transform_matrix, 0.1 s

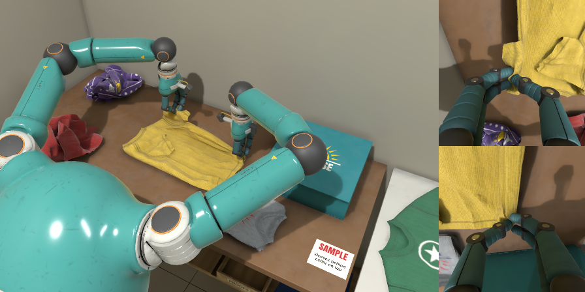R 557 -168 36, 9 0 -100, 100 1 9, 0, tips 0 -7 145, 12 5 146, -12 6 146. L 584 97 87, 10 -1 -99, -99 10 -10, 0, tips 0 6 142, 12 -7 145, -12 -7 144. Base. Camera -275 -545 897, 64 35 -68, 48 -88 0
right matrix: -0.011 0.996 0.094 0.557 1.000 0.011 0.001 -0.168 0.000 0.094 -0.996 0.036; gripper: 0.000; thumb: 0.000 -0.007 0.145; index: 0.012 0.005 0.146; middle: -0.012 0.006 0.146
left matrix: -0.103 -0.989 0.102 0.584 -0.995 0.103 -0.006 0.097 -0.005 -0.102 -0.995 0.087; gripper: 0.000; thumb: 0.000 0.006 0.142; index: 0.012 -0.007 0.145; middle: -0.012 -0.007 0.144
base: 0.000 0.000 0.000

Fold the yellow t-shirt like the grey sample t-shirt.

right matrix: -0.011 0.994 0.113 0.551 1.000 0.010 0.002 -0.169 0.001 0.113 -0.994 0.038; thumb: 0.000 0.014 0.134; index: 0.012 -0.011 0.138; middle: -0.012 -0.011 0.138
left matrix: -0.051 -0.991 0.122 0.560 -0.999 0.051 0.001 0.098 -0.007 -0.122 -0.993 0.096; thumb: 0.000 -0.006 0.135; index: 0.012 0.004 0.139; middle: -0.012 0.004 0.139
